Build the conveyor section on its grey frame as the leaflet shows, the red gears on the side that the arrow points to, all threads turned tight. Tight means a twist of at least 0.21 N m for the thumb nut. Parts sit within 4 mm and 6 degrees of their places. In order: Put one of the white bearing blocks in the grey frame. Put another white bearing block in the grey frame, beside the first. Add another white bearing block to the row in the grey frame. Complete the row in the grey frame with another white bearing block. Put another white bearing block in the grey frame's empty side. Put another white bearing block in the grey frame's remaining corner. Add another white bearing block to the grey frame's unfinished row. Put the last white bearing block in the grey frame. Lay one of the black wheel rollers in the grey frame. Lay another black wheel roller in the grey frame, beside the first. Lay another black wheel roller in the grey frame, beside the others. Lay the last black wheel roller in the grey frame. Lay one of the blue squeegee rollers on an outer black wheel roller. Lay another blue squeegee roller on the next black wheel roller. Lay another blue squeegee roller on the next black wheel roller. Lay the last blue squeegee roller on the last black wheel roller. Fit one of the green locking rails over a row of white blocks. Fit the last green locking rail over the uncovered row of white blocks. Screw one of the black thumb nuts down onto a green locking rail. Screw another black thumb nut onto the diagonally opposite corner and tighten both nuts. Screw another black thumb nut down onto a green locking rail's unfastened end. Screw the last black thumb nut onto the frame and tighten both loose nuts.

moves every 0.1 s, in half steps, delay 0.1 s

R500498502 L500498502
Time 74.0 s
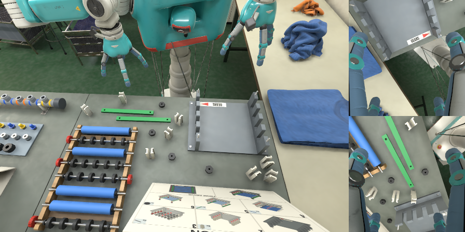C556 R453600369500600501596500526126t500427623i572500623m500572623r428500623e386559392 L550577364501600501404501473126t500573623i573500623m500427623r427500623e597537417

B502500495
B506500484
B511500467
R496498501 L496498499 B516498452
B521497442
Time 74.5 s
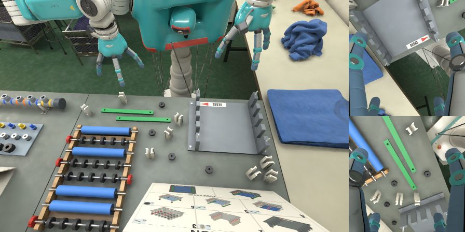C556 R448600370500600501598500520126t500427623i572500623m500572623r428500623e383559395 L544577358501600501402501480126t500573623i573500623m500427623r427500623e595537410

R498498500 L496498499 B524495439
B525493442
B524491453
B522488464
L502498500 B517487475
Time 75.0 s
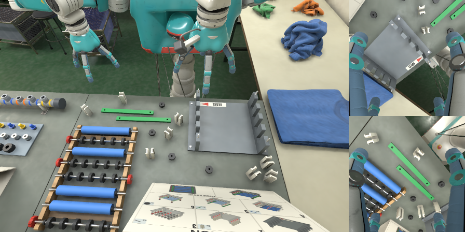C556 R426600376500600501600500493126t500427623i572500623m500572623r428500623e370559418 L515577339501600501400501507126t500573623i573500623m500427623r427500623e578537376

B511485489
R504496502 L505496505 B505483503
hold
hold
hold
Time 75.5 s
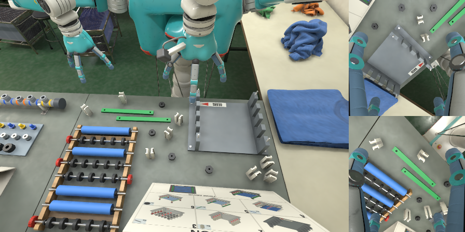C556 R423600375500600501599500488126t500427623i572500623m500572623r428500623e368559421 L511577334501600501401501511126t500573623i573500623m500427623r427500623e573537365

hold
hold
Rt500501500i499500500m500499500r501500500 L502498500t500499500i499500500m500501500r501500500 B500500500
Rt500509500i491500500m500491500r509500500 L513506496t500491500i491500500m500509500r509500500
Rt500512500i488500500m500488500r512500500 L523516491500502500500t500488500i488500500m500512500r512500500
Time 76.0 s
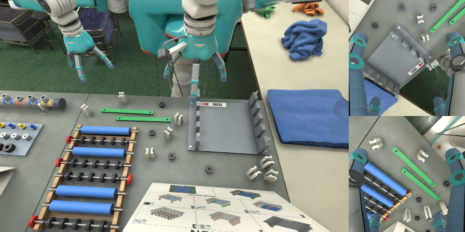C556 R423600375500600501599500489126t500428623i572500623m500572623r428500623e368559421 L511578334501600501401501511126t500572623i572500623m500428623r428500623e573537366

Rt500511500i489500500m500489500r511500500 L534522484500504500500t500489500i489500500m500511500r511500500
Rt500508499i490500499m500490499r510500499 L539524483500508500500t500492500i489500500m500511500r511500500
Rt500506500i489500500m500489500r511500500 L545530482500512500500t500494500i489500500m500511500r511500500
Rt500505500i489500500m500489500r511500500 L551534478500514500500t500495500i489500500m500511500r511500500
Rt500505500i488500500m500488500r512500500 L554536475498514500500t500495500i489500500m500511500r511500500
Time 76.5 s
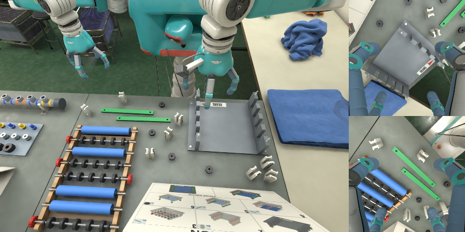C556 R422600375500600501599500489096t500444623i554500623m500554623r446500623e368559421 L521585329501600501402501518097t500556624i554500624m500446624r446500624e582541364

Rt500507500i489500500m500489500r511500500 L554538475498516500500t500494500i489500500m500511500r511500500
Rt500508500i489500500m500489500r511500500 L554538475500516500500t500492500i489500500m500511500r511500500
Rt500509500i488500500m500488500r512500500 L556538475500516500500t500491500i488500500m500512500r512500500
Rt500509500i488500500m500488500r512500500 L556538475500516500500t500491500i488500500m500512500r512500500
Rt500509500i488500500m500488500r512500500 L555538477500516502500t500492500i488500500m500512500r512500500
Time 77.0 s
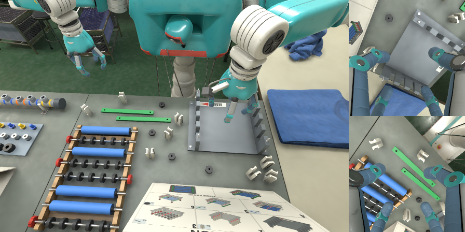C556 R423600375500600501599500489069t500454623i537500624m500537624r462500624e368559421 L536597322501600500406501533070t500546624i538500624m500462624r462500624e593548363

Rt500512500i494500500m500494500r506500500 L556538475500516502500t500489500i494500500m500506500r506500500
Rt500512500i495500500m500495500r505500500 L556538475500516500500t500488500i494500500m500506500r506500500
Rt500504499i497500499m500497499r503500499 L556538475498514500500i498500499m500502499r502500499
Rt500508497i485500495m500485495r515500495 L556538475498514500500t500492497i485500495m500515495r515500495
Rt500504500i499500500m500499500r501500500 L556538475500516500500t500496500i499500500m500501500r501500500
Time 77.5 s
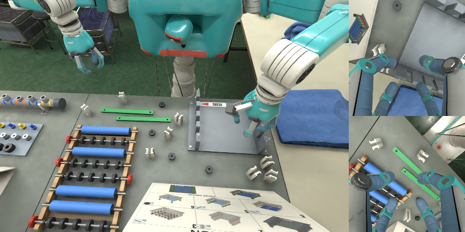C556 R422600375500600501599500488046t500468623i528500623m500528623r472500623e368559421 L551608315500600500411500546045t500531624i528500623m500472623r472500623e603555364

Rt500508499i490500497m500490497r510500497 L554538475500516500500t500492498i490500497m500510497r510500497
Rt500516495i481500491m500481491r519500491 L554538475498516500500t500485495i483500492m500517492r517500492
Rt500500501i505500501m500505501r495500501 L556538475498516500500t500501500i505500501m500495501r495500501
L553540477500514500500t500505502
L549540478500514500500i514500505m500486505r486500505
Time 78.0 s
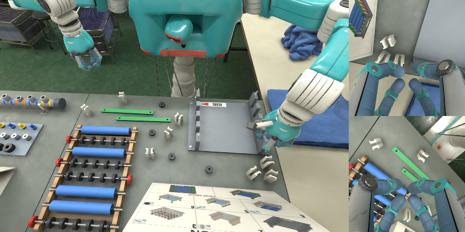C556 R423600375500600501599500488023t500479621i516500619m500516619r484500619e368559421 L567620307500600500420500559025t500521621i517500620m500483620r483500620e609562365

L541540481498512500500
Ri503500501m500503501r497500501 L534538484498510498500
L523536491e500516498
L513534496500502500500e498512498
L506528499
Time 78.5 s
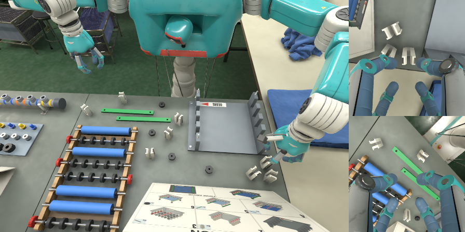C556 R423600375500600501599500489040t500473623i527500623m500527623r473500623e368559421 L576631303500600500425500566040t500527623i527500623m500473623r473500623e611568365

L502520500
L500510502
hold
hold
hold
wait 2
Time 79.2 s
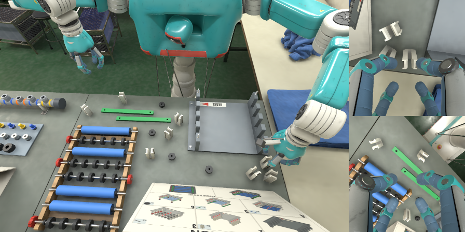C556 R423600375500600501599500488040t500473623i527500623m500527623r473500623e368559421 L576635303500600500425500566041t500527623i527500623m500473623r473500623e610570365

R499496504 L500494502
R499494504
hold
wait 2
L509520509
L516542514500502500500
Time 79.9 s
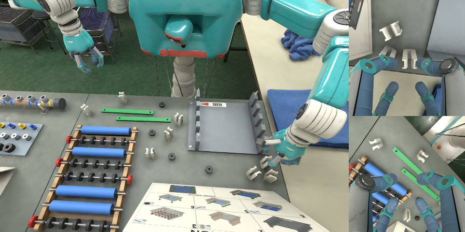C556 R422600375500600501599500489040t500473623i527500623m500527623r473500623e368559421 L576635303500600500425500566041t500527623i527500623m500473623r473500623e611570365

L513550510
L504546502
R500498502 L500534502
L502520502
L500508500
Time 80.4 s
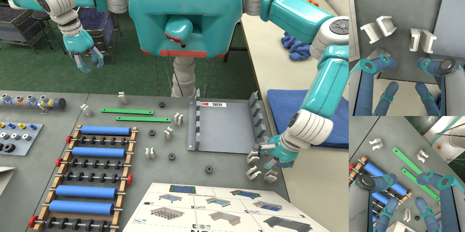C556 R422600375500600501599500488040t500473623i527500623m500527623r473500623e368559421 L578647304500600500426500567041t500527623i527500623m500473623r473500623e612576365

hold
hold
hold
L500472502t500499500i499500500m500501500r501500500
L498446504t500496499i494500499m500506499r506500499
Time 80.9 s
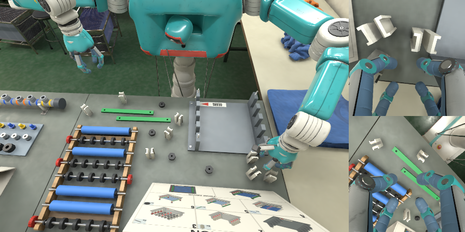C556 R423600376500600501599500489040t500473623i527500623m500527623r473500623e368559421 L578648304500600500426500567041t500527623i527500623m500473623r473500623e612576365

L487432506499504494500t500499500i500500501m500500501r500500501
L474434511498508488500i500500501m500499500r500500501
L454460516498512482500
L439492520501514478500i501500500m500499500r499500500
L443506519501512480500t500501500
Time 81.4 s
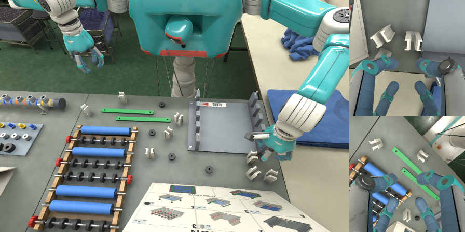C556 R423600376500600501599500489040t500473623i527500623m500527623r473500623e368559421 L571635307511599499431508572038t500525623i526500624m500474623r474500624e609568364

L458506517500508486500
L478500511
L496498503500502498500
L500498502
hold
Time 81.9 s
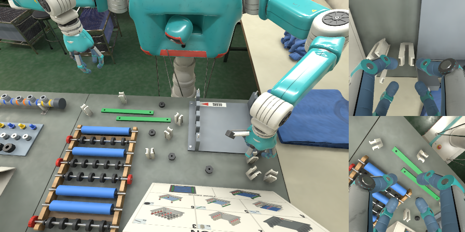C556 R423600376500600501599500489040t500473623i527500623m500527623r473500623e368559421 L564636309519598498436514576040t500526623i526500623m500473623r474500623e602568361

L500500502
L506516501
L508534499
L510544499
L510544501
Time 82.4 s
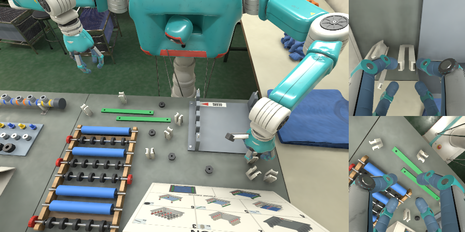C556 R423600376500600501599500489040t500473623i527500623m500527623r473500623e368559421 L565642309519598498436514576040t500526623i526500623m500474623r474500623e602570361

L508534501500500502500
L504520501
L502508500
hold
hold
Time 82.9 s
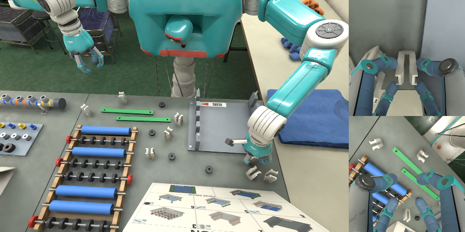C556 R422600376500600501599500488040t500473623i527500623m500527623r473500623e368559421 L566649309519598498436513576040t500526623i526500623m500474623r474500623e602575361

L504498501500500500500t500496500i495500500m500504500r504500500
L506498501t500495500i494500500m500505500r505500500
Lm500505500r505500500
Lt500495500i494500500m500505500r505500500
Lt500498499i495500498m500504498r504500498
Lt500496498i493500497m500506497r506500497
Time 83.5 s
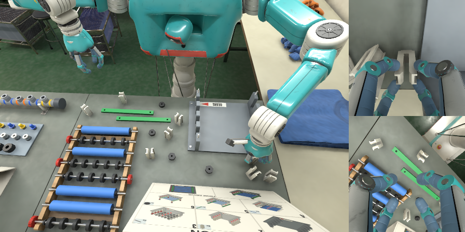C556 R422600376500600501599500488040t500473623i527500623m500527623r473500623e368559421 L566649309519598499436514575032t500522624i522500624m500477624r479500624e602575361

Lm500506497
hold
Lr504500499
hold
L502498502500500500500
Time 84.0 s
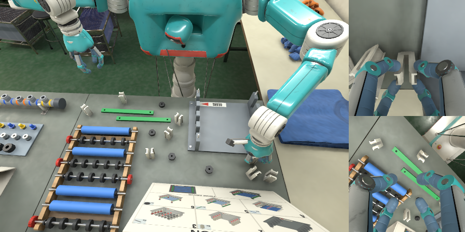C556 R422600376500600501599500489040t500473623i527500623m500527623r473500623e368559421 L566649309519598499436514575031t500522623i521500623m500478623r480500623e602575361

L502494502
L500470500
L500442500
L500416502t500497499i495500498m500504499r503500499
L501402506
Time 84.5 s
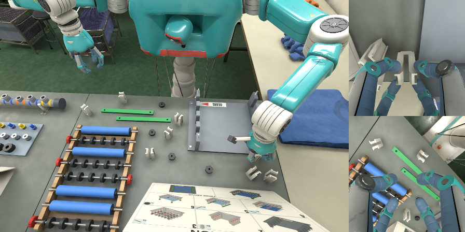C556 R422600376500600501599500489040t500473623i527500623m500527623r473500623e368559421 L567641309519598499436514575031t500522623i521500623m500478623r480500623e603572362

L510398519e522442515
L522402535500502500500e535440523
L537418557
L545442574
L540482566
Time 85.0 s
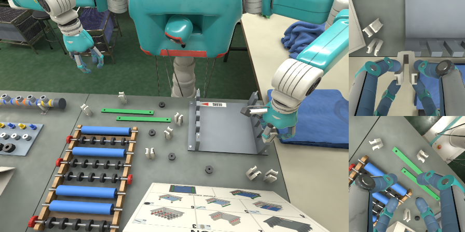C556 R422600376500600501599500489040t500473623i527500623m500527623r473500623e368559421 L572617318519598498437514576031t500522623i521500623m500478623r479500623e612557367

L528518546502502500500
L515538524
L505540509
L502524502
L500506502
